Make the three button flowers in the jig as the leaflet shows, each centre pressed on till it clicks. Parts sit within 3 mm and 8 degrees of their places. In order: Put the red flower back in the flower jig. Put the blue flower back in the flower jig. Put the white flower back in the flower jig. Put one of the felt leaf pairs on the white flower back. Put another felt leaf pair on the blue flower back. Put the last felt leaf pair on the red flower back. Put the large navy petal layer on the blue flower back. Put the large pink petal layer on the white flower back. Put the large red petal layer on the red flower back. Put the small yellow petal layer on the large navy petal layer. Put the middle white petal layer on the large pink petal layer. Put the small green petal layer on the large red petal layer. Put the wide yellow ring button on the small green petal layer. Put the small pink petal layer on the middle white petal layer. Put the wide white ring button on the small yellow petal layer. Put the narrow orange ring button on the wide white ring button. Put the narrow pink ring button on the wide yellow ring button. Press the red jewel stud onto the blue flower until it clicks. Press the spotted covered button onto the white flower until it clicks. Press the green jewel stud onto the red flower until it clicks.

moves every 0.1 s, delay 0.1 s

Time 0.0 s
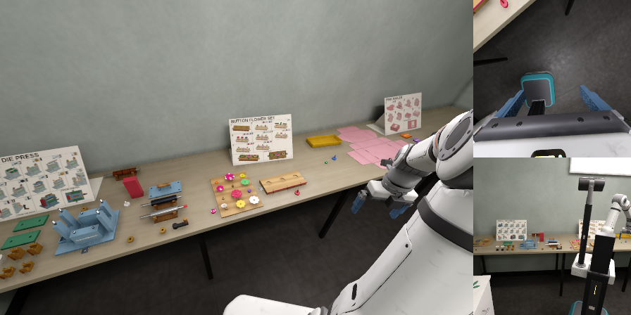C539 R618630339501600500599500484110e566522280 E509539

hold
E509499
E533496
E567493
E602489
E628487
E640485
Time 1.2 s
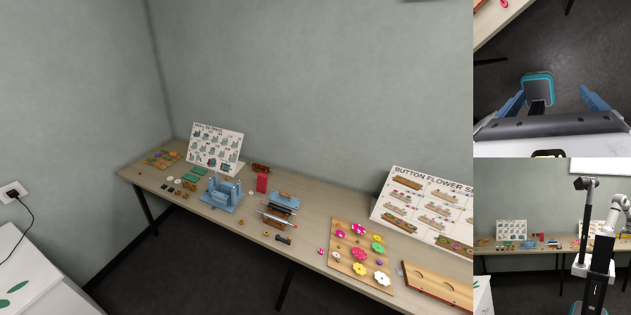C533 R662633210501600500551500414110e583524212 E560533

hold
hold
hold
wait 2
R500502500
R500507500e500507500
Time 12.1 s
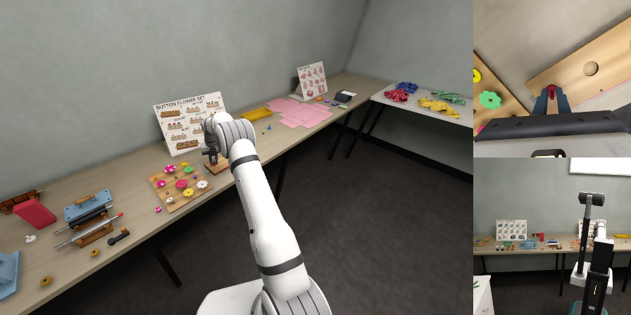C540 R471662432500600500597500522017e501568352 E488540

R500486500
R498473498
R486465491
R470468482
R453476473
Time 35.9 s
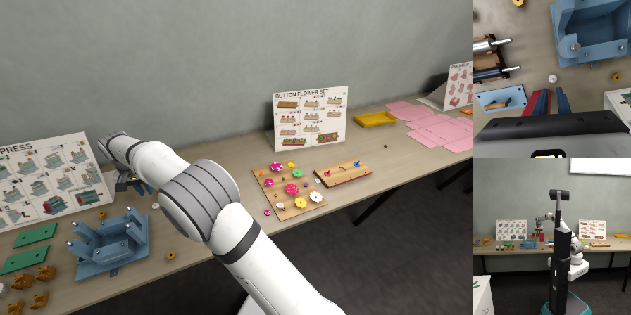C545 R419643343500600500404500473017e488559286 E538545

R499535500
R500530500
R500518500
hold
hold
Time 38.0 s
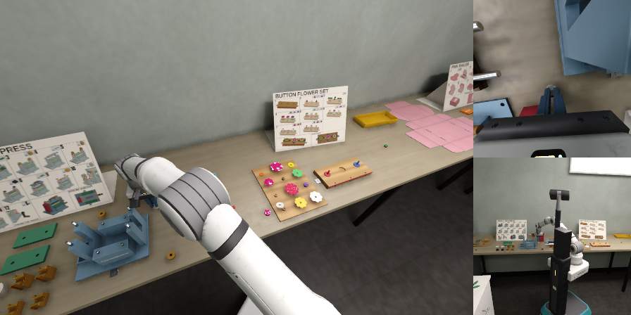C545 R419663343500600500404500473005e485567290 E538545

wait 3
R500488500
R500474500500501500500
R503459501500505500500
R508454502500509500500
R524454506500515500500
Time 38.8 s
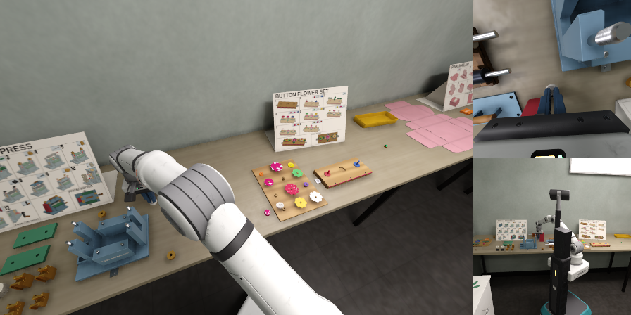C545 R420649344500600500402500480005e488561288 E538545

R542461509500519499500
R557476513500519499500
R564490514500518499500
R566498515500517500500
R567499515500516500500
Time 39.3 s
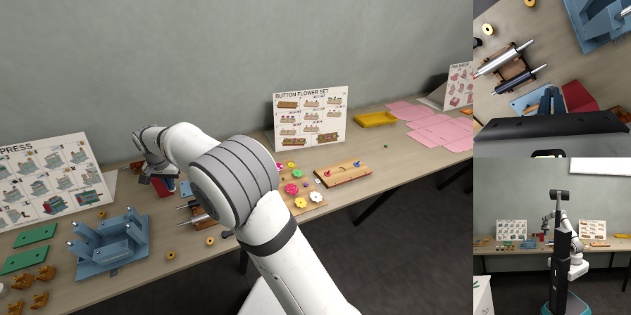C545 R447638350500600500401500511005e505544286 E538545

R567500514500516500500
R567500514500516499500
R566499515500516499500
R566499515500516499500
R566500515500517499500
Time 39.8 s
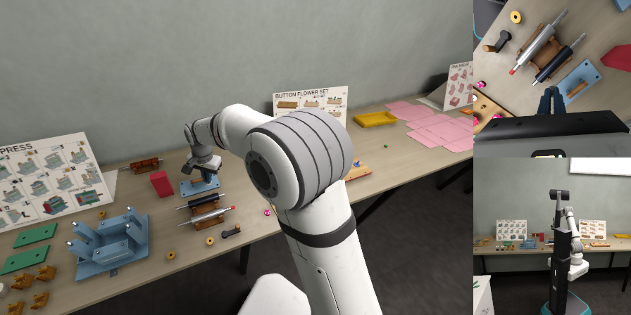C545 R481638358500600500408499539005e522535287 E538545

R567500514500516499500
R566500515500516500500
R566499515500516500500
R566499515500517499500
R566500514500516499500
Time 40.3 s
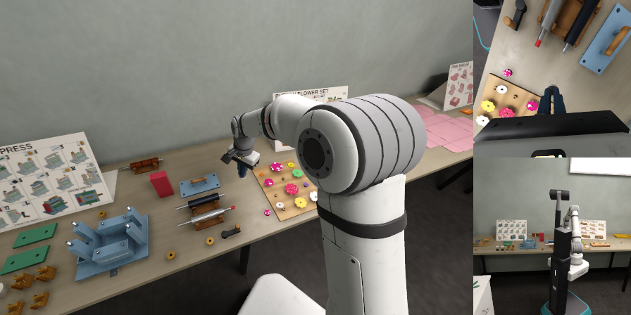C545 R515638365499600500423500563005e537532288 E538545

R566500514500516499500
R566500515500516500500
R566500515500516500500
R566500515500516499500
R567500515500516499500
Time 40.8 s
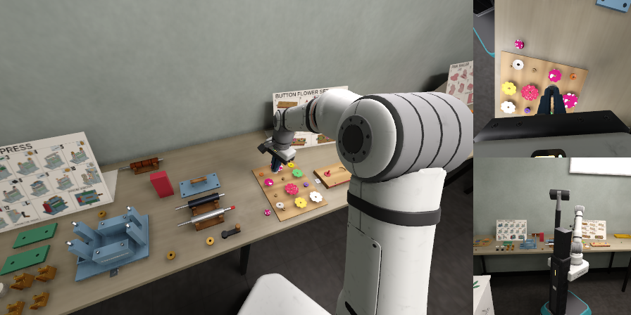C545 R548638373499600500444500583005e551533292 E538545

R566500515500517499500
R566500515500517499500
R566500515500516499500
R566499515500516500500
R566500515500516500500
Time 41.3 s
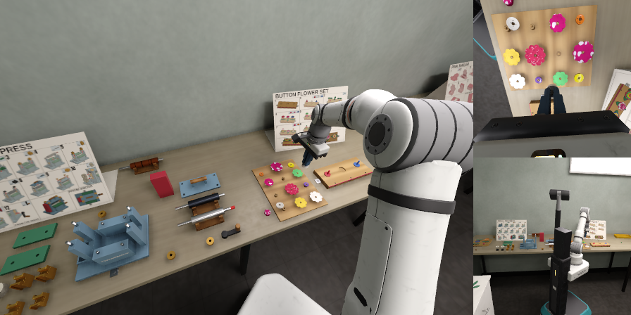C545 R582638380500600500470500595005e566539299 E538545

R566500515501516499500
R566501515501516499500
R566506514500517499500
R563514514500518500500
R553528512500519500500
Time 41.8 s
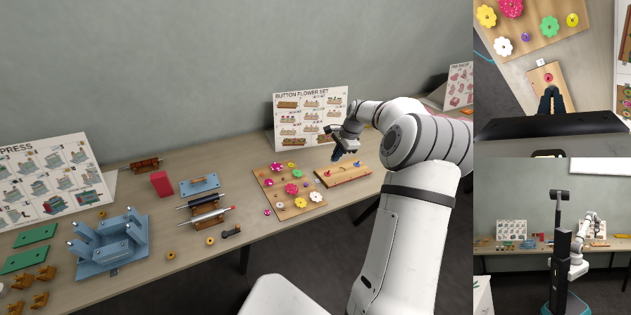C545 R615641388500600500499500600005e583552306 E538545

R540539509500519499500
R522538505500515499500
R509529502501510499500
R501514500501505500500
hold
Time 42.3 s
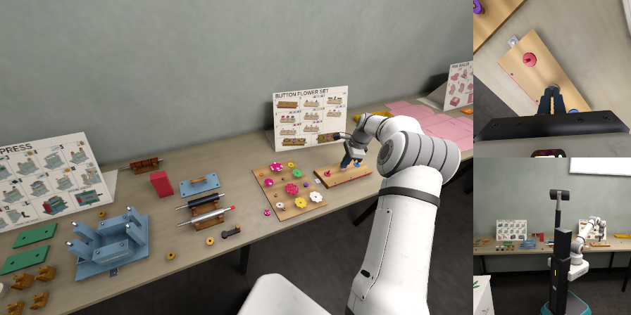C545 R627656390500600500522500598005e590563312 E538545

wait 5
R499500500
hold
hold
hold
R501500500
R503501501
R505501502
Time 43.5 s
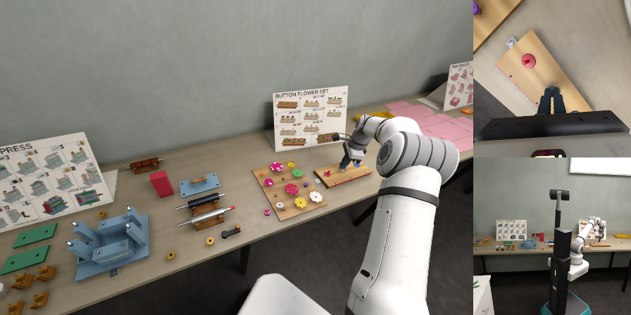C545 R627656390500600500522500598005e590564312 E538545

R505502502
R504503501
R502505500
R500506500
hold
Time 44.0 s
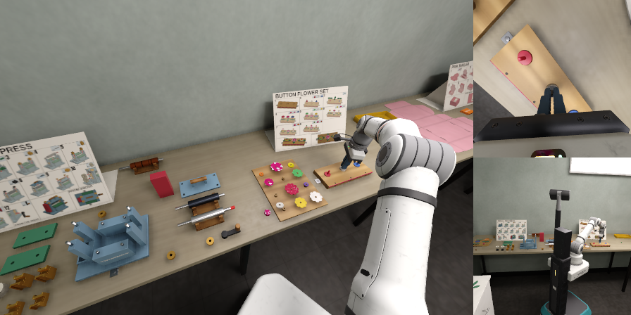C545 R629658391500600500522500598005e591566313 E538545

R500502500500500499512
hold
R500500500500500500500
hold
hold
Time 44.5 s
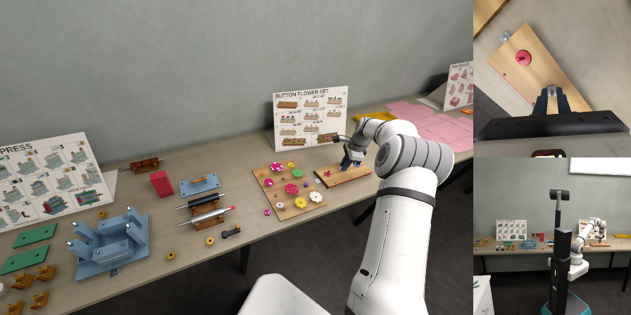C545 R629659391500600500522500598017e591566313 E538545

hold
R500486499500501500500
R502473497500503500515
R513465485500511500500
R526470470500519500500
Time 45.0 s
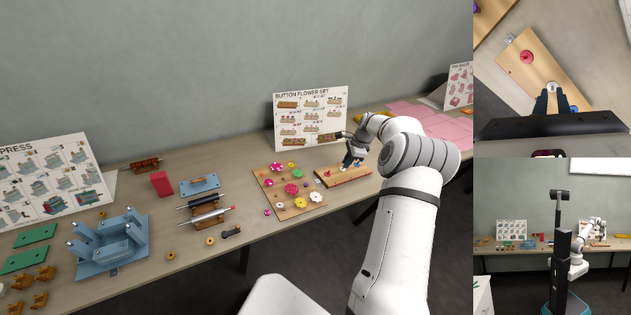C545 R630650389500600500528500596022e591562310 E538545

R538476457500524500500
R542482450500525500500
R544485447499525500500
R545486447499525500500
R545486447500525500500
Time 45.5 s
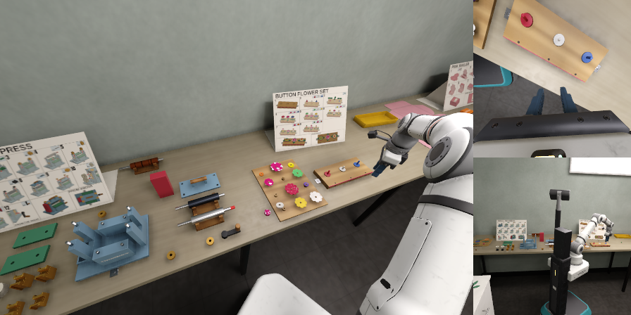C545 R651641365500600500566500576032e599550295 E538545

R545486447500525500500
R545486447499525500500
R545486448499524500500
R545486448499524500500
R545485447500525500500
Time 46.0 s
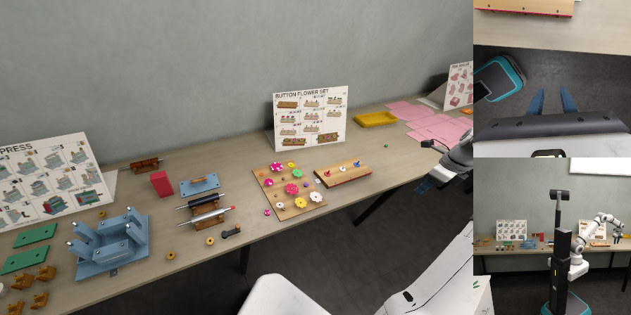C545 R674634338500600500591500541032e608545281 E538545

R545486448500525500500
R545486448499525499500
R545486448499525500500
R545486448499525500500
R545486447500525500500
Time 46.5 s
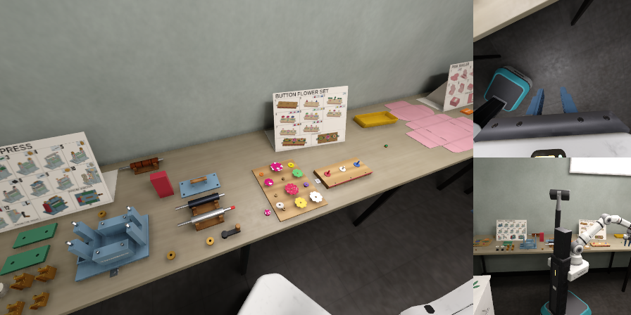C545 R697627312499600500600501497032e618546269 E538545

R545486447500524499500
R544487448500524499500
R542488451499523500500
R533490462499518500500
R523493474499513500500
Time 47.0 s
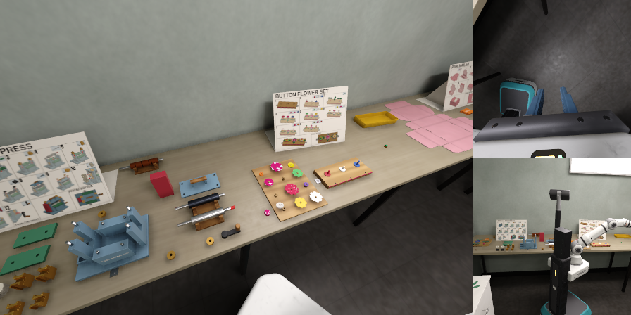C545 R718620287500600500591500459032e630555259 E538545

R511496487
hold
hold
hold
R500500500
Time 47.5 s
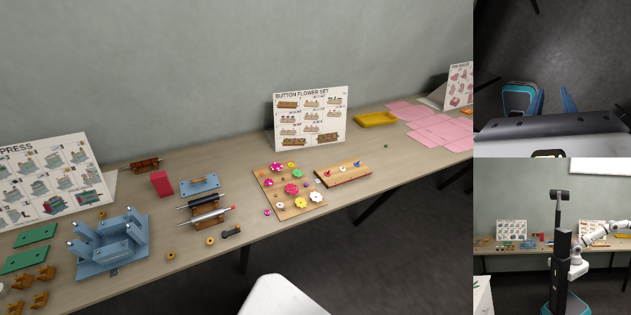C545 R721619284500600500589500454032e632557257 E538545

hold
R501500500
hold
R501500500
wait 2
B497500503
B489500513
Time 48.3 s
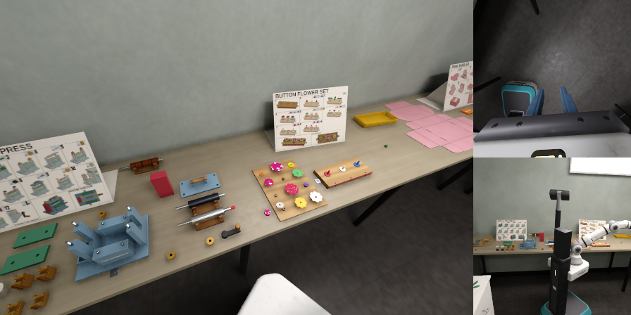C545 R722620284500600500589500454032e632558257 E538545

B477499528
R498498499 B464499545
R498498501 B453499559
R499500501 B446499574
R499500501 B441498588
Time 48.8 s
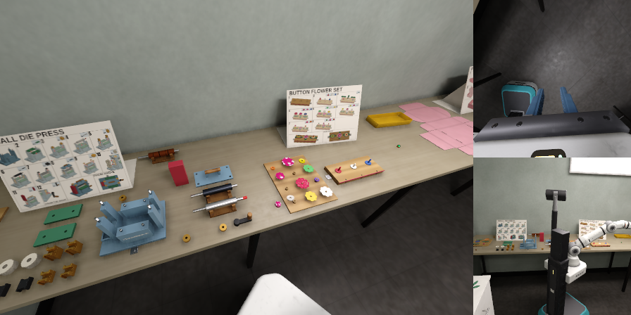C545 R721620284500600500589500454032e630558257 E538545

R499500501 B440498597
B442498601
R500500501 B448498600
B455497595
B467498583
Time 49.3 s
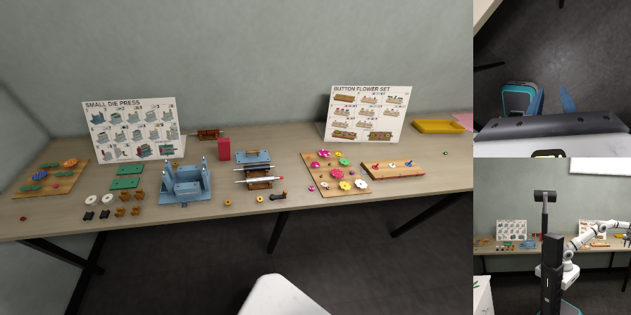C545 R721619285500600500589500454032e631558258 E538545

R501501500 B480499567
R501501501500500500500 B491498548
B497497535
R501500498 B499498531
B499498534
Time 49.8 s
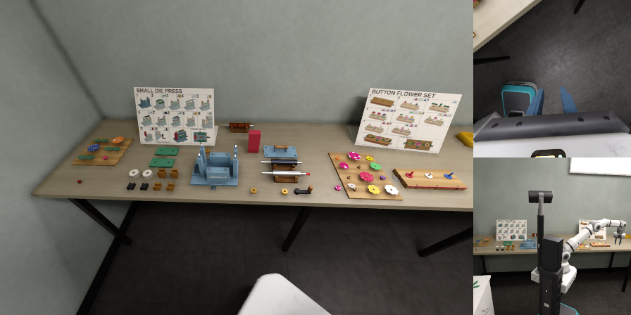C545 R721619284500600500589500454032e632557258 E538545

R500500499 B499499541
B499499550
B499500560
R499500501 B500501569
B500502579
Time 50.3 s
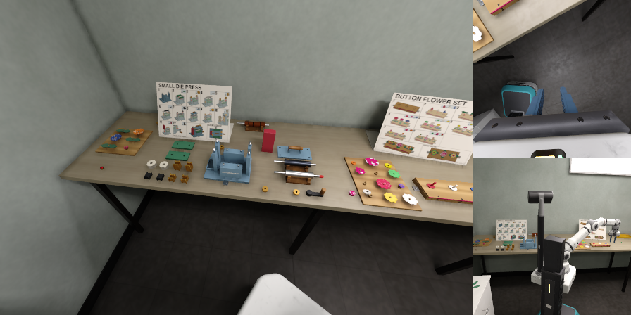C545 R721619284500600500589500454032e632557259 E538545

B500503588
R500499500 B501505596
B501506603
R500500501 B500507610
B499509613
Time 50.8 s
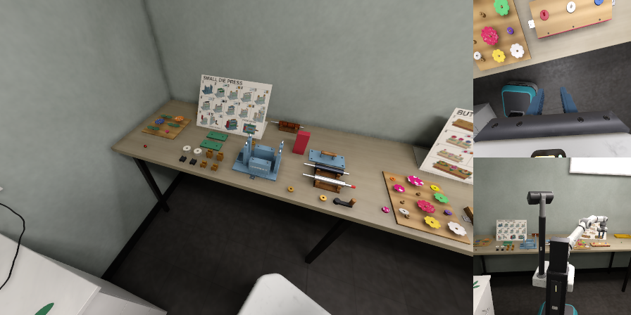C545 R721620285500600500589500454032e632557260 E538545

R499500501 B499512615
B498515617
B497517620
B497521618
B497524614
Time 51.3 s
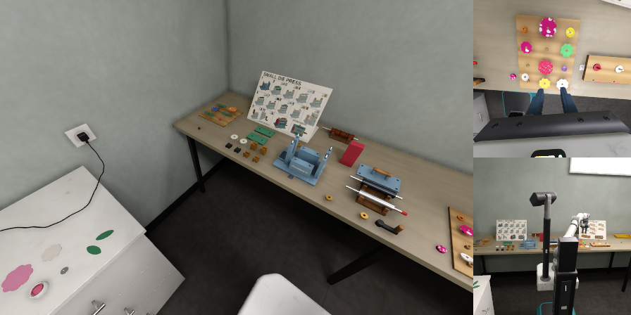C545 R721620285500600500589500454032e632557260 E538545

B498528612
B500532604
B501534599
B502536595
B504539588
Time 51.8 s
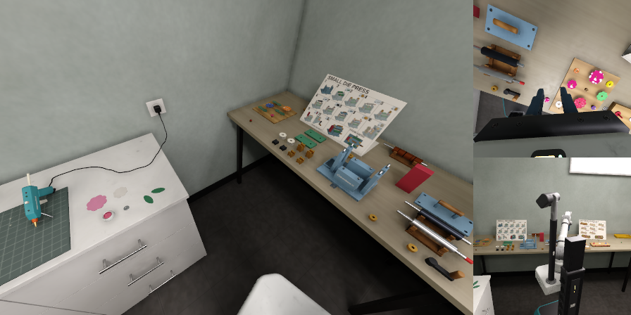C545 R721620285500600500589500454032e632557260 E538545

B505541584
R500500499 B505542576
B507545560
B506546547
R500500499 B505548534
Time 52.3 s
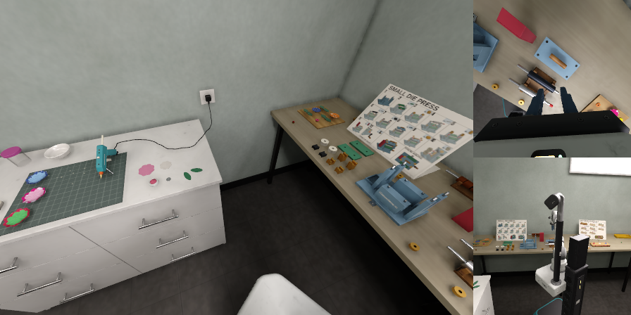C545 R721620285500600500589500454032e632557260 E538545

R500500499 B504549522
R501499497 B503550516
R500499500 B503551507
B504551503
R499499497 B507551507
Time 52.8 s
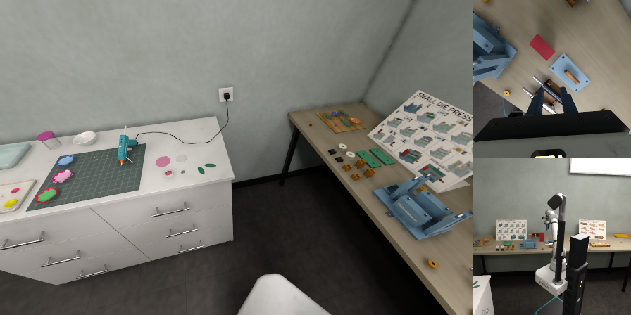C545 R721620284500600500589500454032e632557258 E538545

B513551507
B519551508
B525551512
B530552518
B535552524
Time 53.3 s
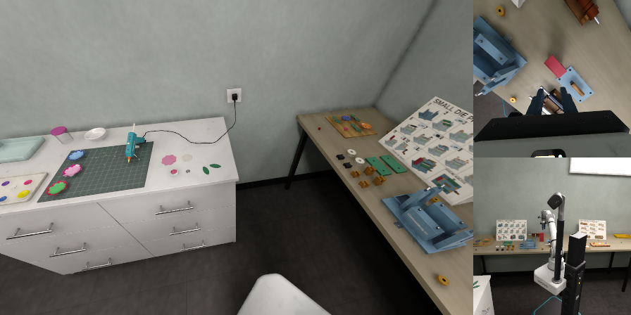C545 R721619284500600500589500454032e633557260 E538545

R501501501 B540552530
B545553536
R500500502 B549553541
B552554546
R499500501 B554555550
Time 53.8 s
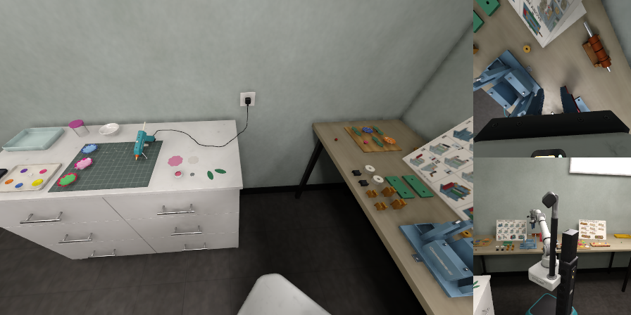C545 R721619284500600500589500454032e633557262 E538545

B556556553
B557558554
B558559555
B557560555
B556561553
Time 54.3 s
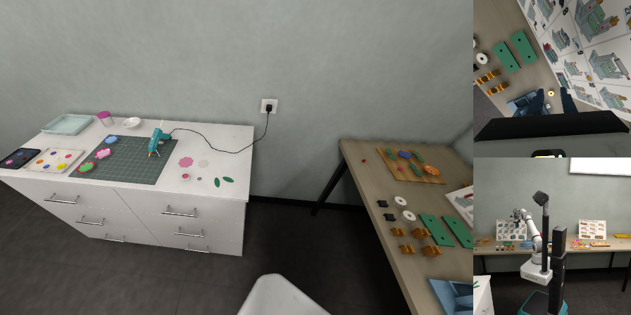C545 R721620284500600500589500454032e634557262 E538545

B554562550
B552565547
B548566545
B543566542
B540568535
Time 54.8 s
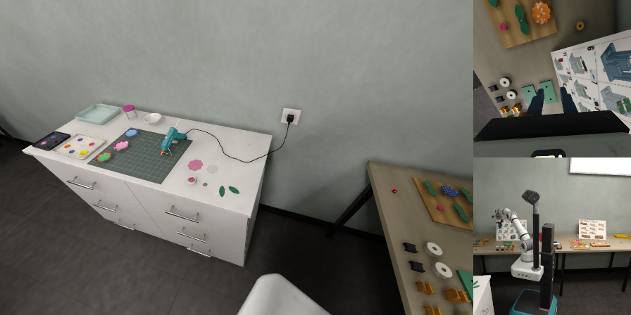C545 R721620284500600500589500454032e633557261 E538545

B535570529
B530571524
B523572517
R500499499 B517573509
B511574502
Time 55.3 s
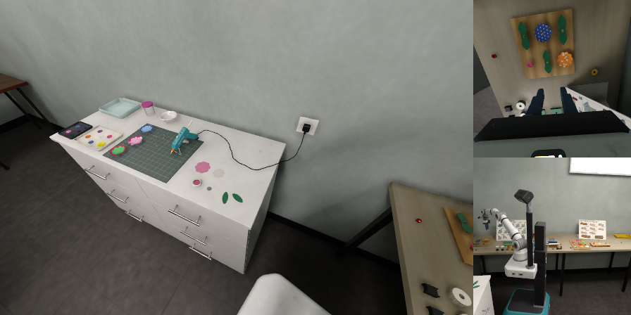C545 R721620284500600500589500454032e632557259 E538545

R499499498 B505575494
hold
R499499498
R500499498
hold
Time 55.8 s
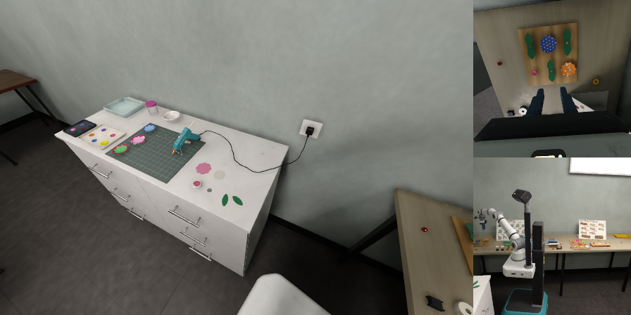C545 R721619284500600500589500454032e632557257 E538545

hold
hold
hold
hold
B500500500
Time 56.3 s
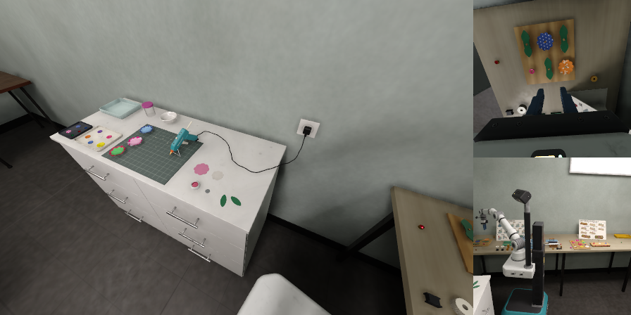C545 R721620284500600500589500454032e632557257 E538545

E491498
E470496
R499501504 E438492
R496498503500499500500 E403488
R497499504 E373484
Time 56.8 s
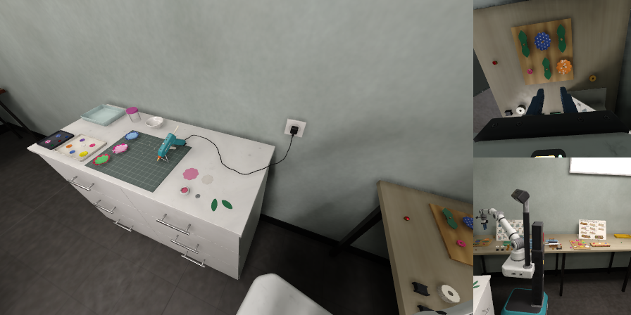C544 R711620314500600500594500466032e627557275 E530544

E352481
E343480
E347480
R501500499 E362482
E388485
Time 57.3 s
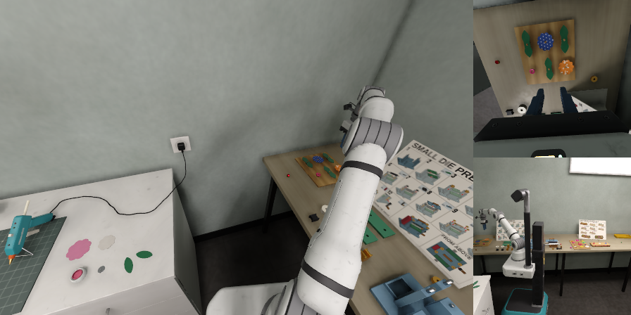C539 R597622432500600500592500540032e562559346 E487539

E423490
hold
R500500500
hold
hold
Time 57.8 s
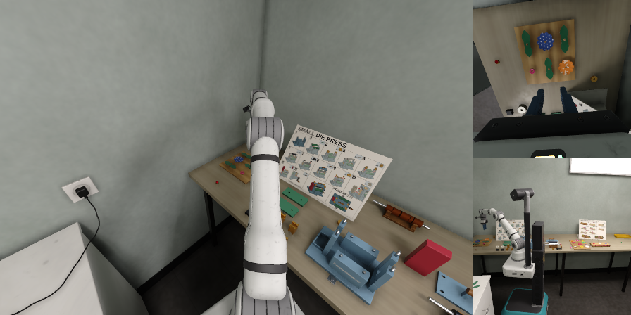C536 R525623451500600500573500568032e520560358 E468536

R501500500
hold
hold
R498512500
R495526500
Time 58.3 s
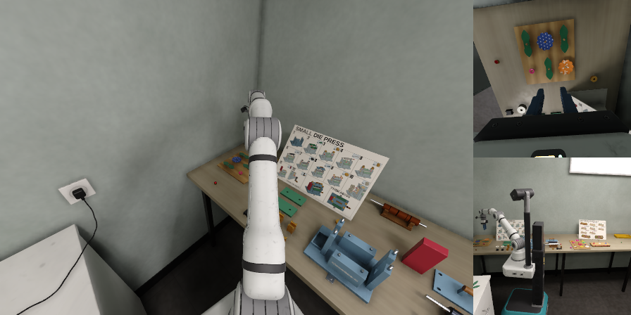C536 R524624451500600500573500568032e520561359 E468536

R493543501
R492551501500499500500
R492556501
R492554501501499500500
R494543500501499500500
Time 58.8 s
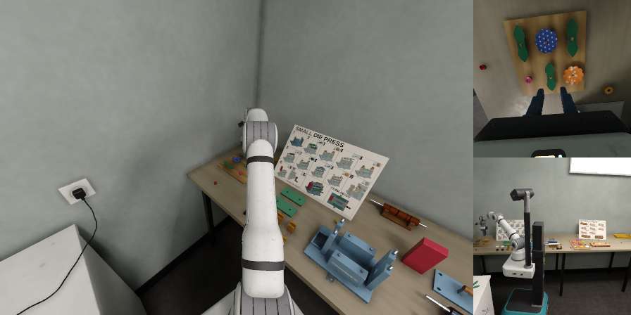C536 R521649452500600500572500569032e518566362 E468536

R497530500
R499515500
hold
hold
hold
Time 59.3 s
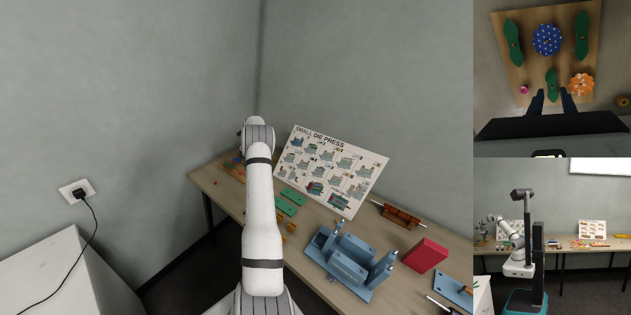C536 R520658452500600500572500570032e518569364 E468536

hold
hold
hold
R501499500
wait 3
R500512499
R500522498500499500500
R500523498
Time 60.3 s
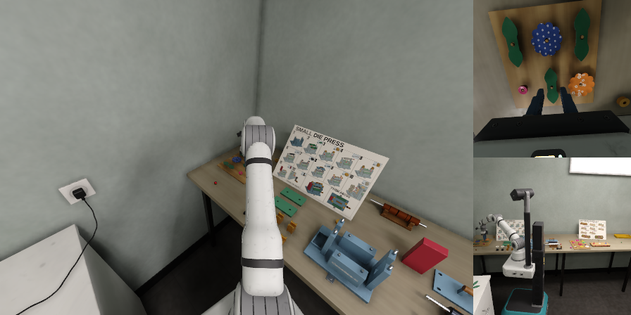C536 R520662451500600500571500570032e518570365 E468536

R500513500
R500506500
hold
hold
R500499499500500500483
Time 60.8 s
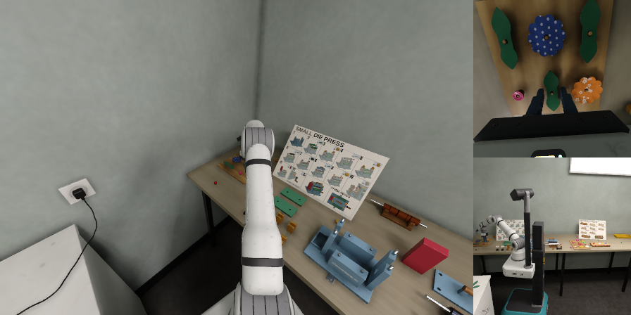C536 R520666452500600500571500570032e518572366 E468536

hold
R500500500
hold
hold
R500500500500500500493
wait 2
R501486500500501501500
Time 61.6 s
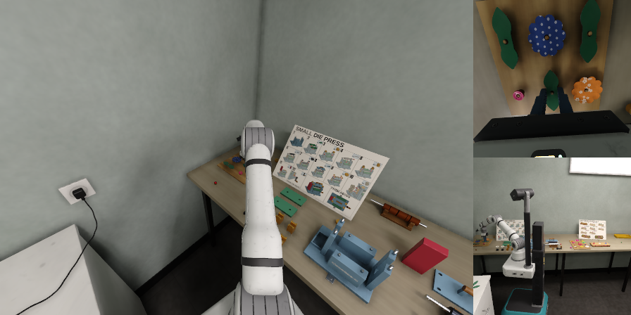C536 R520665452500600500571500570022e518572366 E468536

R502470499500503501500
R509451494500507500504
R518445487500511500500
R534451477500513500500
R547464468499513500500
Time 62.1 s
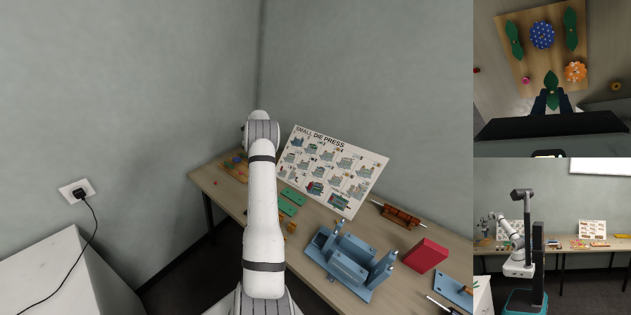C536 R527644447500600501580500560022e522559358 E468536

R555478463499512500500
R557487461499511500500
R558493459499511500500
R559494459500511499500
R559493460500511499500
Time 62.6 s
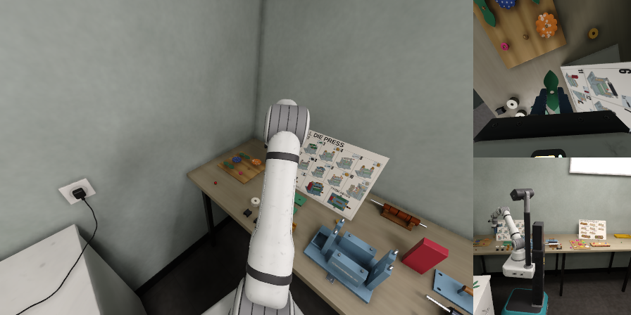C536 R556637427499600500591500542022e534545343 E468536

R558492460500510499500
R558493460499510500500
R558493460499511500500
R559493460499511500500
R559493460500511499500
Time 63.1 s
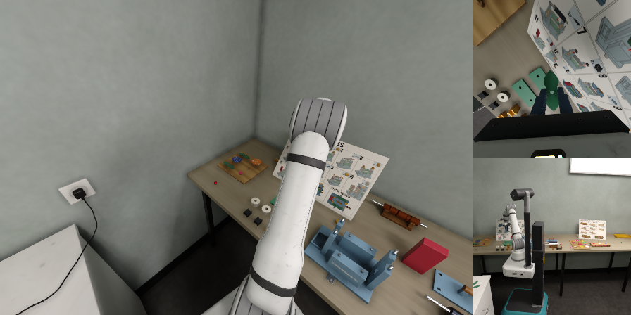C536 R586634407499600500597501525022e545539331 E468536

R558493460500511499500
R558493460500511500500
R558493460499511500500
R559493461499511500500
R558493461500510499500
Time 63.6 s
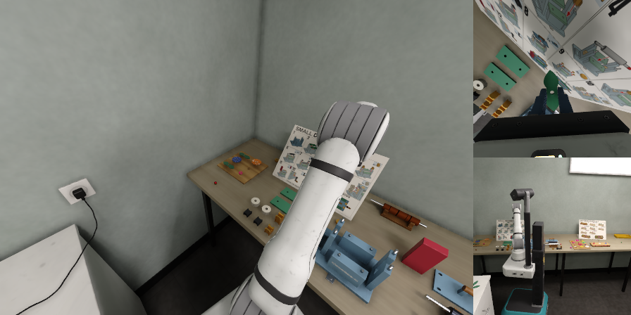C536 R615630387499600500600501506022e557539322 E468536

R558493460500510499500
R558494460500511500500
R559494461499511500500
R559494460499511500500
R559493460500511499500
